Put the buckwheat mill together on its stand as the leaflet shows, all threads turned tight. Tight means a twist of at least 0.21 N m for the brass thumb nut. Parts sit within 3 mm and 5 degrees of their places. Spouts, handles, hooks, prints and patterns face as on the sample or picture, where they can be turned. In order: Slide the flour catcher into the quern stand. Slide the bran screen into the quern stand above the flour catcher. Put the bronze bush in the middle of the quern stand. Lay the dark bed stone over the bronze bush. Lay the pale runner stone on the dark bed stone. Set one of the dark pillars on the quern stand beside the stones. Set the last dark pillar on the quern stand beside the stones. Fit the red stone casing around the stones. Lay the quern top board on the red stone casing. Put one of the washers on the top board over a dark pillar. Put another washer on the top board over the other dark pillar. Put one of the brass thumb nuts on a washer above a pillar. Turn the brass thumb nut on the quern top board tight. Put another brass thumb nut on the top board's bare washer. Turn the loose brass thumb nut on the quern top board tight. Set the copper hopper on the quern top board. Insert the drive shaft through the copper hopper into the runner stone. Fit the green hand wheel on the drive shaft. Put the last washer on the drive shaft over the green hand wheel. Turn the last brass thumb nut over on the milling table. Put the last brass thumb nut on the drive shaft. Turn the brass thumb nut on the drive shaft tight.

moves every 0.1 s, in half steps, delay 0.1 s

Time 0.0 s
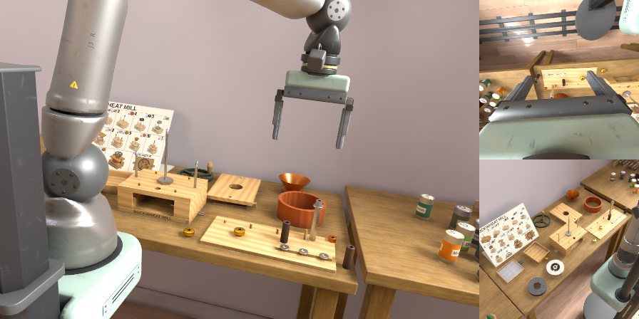C517 R534539409500600500402500520110e446465397

hold
B500503500
B500511500
B500521500
B500532500
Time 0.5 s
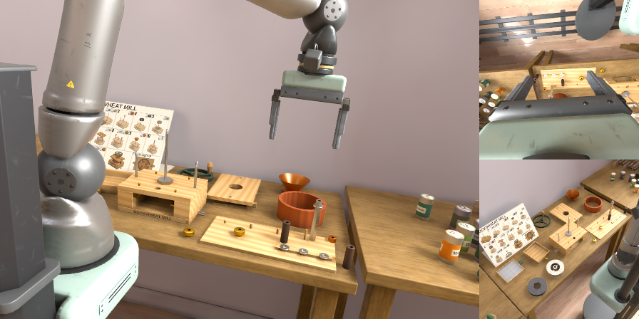C517 R530539410500600500402500521110e442465398

B501541500
B501549500
B500556500
B500561501
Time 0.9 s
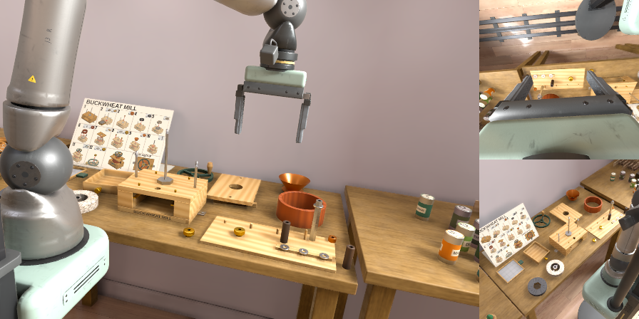C517 R510539415500600500402500521110e421465403

B500564501
B501565500
B501565500
B500563500
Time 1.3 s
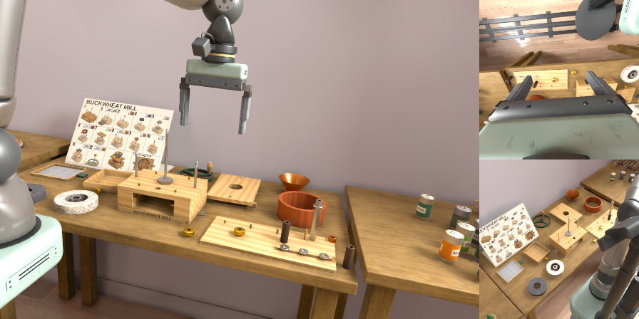C517 R481539421500600500402500520110e393465409

B501559500
B501554500
B500547500
B500539500
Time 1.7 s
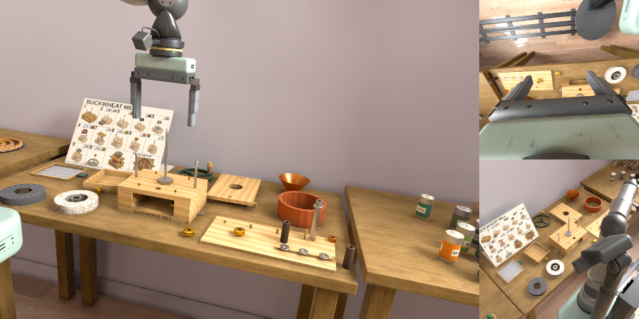C517 R457539426500600500402500520110e369465414

B500530501
B500520501
B500509500
hold
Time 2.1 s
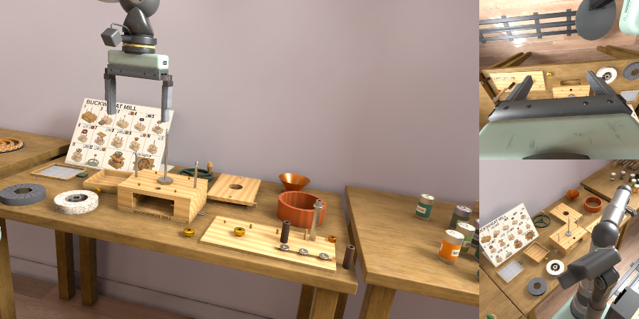C517 R447539428500600500402500520110e359465416

hold
hold
hold
R490512515500508500500
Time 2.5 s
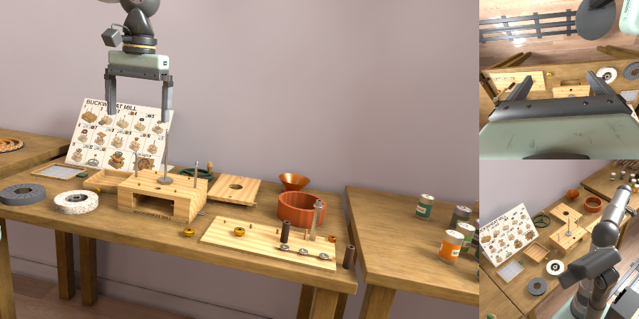C517 R448539428500600500402500520110e360465416

R480528532500516500500
R467542548500522500500
R460552560500528500500
R457558568500532500500
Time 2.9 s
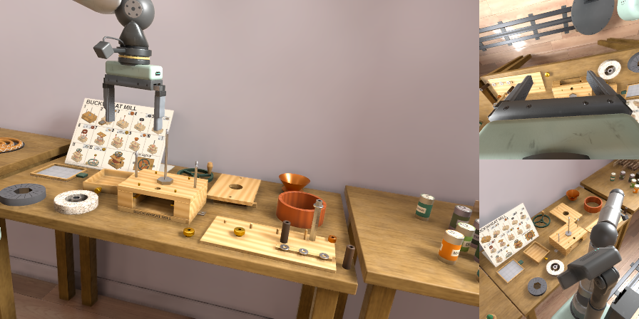C517 R441548438500600500407500536110e357465417

R456560569500534500460
R455560568500534500460
R453558570500534500460
R455560571500534500471
